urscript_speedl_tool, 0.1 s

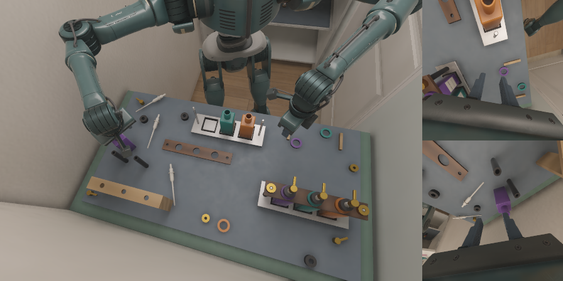R -348 585 298, -28 91 31, -72 1 -70, 44. L 192 604 290, 1 100 0, 70 0 72, 32. Base. Camera 783, -8 91 40, 100 9 0

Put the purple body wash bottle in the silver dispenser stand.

speedl(in_tool([-0.042, 0.129, 0.025, 0.53, -0.20, 1.18]), a=5) # right
rq_move(152) # right
speedl(in_tool([0.000, 0.000, 0.000, 0.00, 0.00, 0.00]), a=5) # left
rq_move(181) # left
set_base([0.000, 0.000, 0.00])
